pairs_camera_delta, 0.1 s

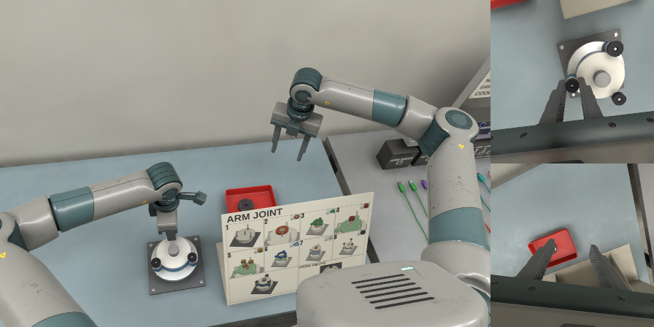R 125 -35 1097, -9 59 80, 94 32 -13, 68. L -209 192 1042, -9 59 80, 12 81 -58, 25. Base. Camera 1079, 9 -59 -80

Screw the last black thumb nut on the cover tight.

R: position x=+0 y=+0 z=+0 | L: position x=+0 y=+0 z=-1 rotation rx=-3.3 ry=+21.2 rz=+28.9 grip=-25 | base forward=+0 left=+0 turn_left=+0.0
